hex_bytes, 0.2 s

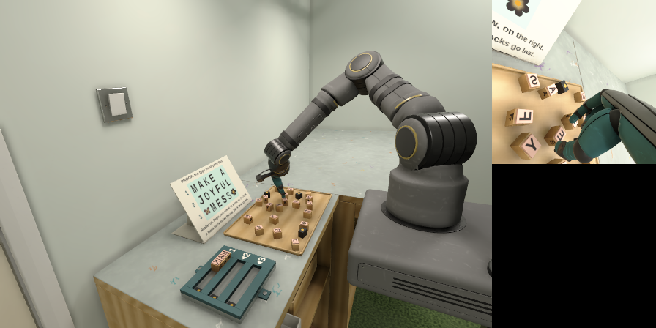R 100 397 842, 25 97 3, -13 0 99, 19, tips 13 17 104, 13 61 105, 6 37 62. Base. Camera 452, -2 31 95, 100 7 0

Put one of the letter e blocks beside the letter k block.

7F780E81C8127FF82FC1D800800800800800800800800800800800800
